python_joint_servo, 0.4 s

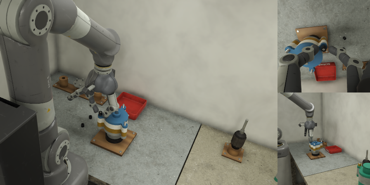R joints -5 -10 -6 136 -18 63 -98, 370 -5 150, 0 0 -100, 15 99 0, 23, tips 0 -25 176, 30 125 157, 0 22 178, -30 125 157. Torso joints 654. Camera -376 -415 853, 77 28 -58, 41 -90 11
arm.servo_j([-0.088, -0.177, -0.096, 2.380, -0.317, 1.104, -1.711])
arm.gripper.move(0.023)
arm.move_thumb(0.000, -0.025, 0.176)
arm.move_index(0.030, 0.125, 0.157)
arm.move_middle(0.000, 0.022, 0.178)
arm.move_ring(-0.030, 0.125, 0.157)
torso.move(0.654)

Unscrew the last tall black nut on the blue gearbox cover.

arm.servo_j([-0.088, -0.177, -0.097, 2.380, -0.317, 1.103, -1.715])
arm.gripper.move(0.000)
arm.move_thumb(0.000, -0.015, 0.176)
arm.move_index(0.030, 0.125, 0.156)
arm.move_middle(0.000, 0.012, 0.178)
arm.move_ring(-0.030, 0.126, 0.156)
